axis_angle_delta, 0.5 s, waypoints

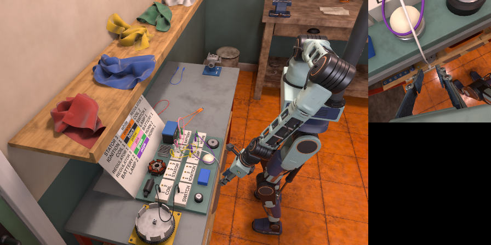R 291 343 733, 42 -12 -90, -21 -98 2, 40. Base. Camera 244 1104 1721, 21 -72 -66, -97 -25 -3

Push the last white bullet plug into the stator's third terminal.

position: 1.4 -0.5 -1.4; rotation: 0.06 1.00 -0.02 1.7; gripper: 2.8
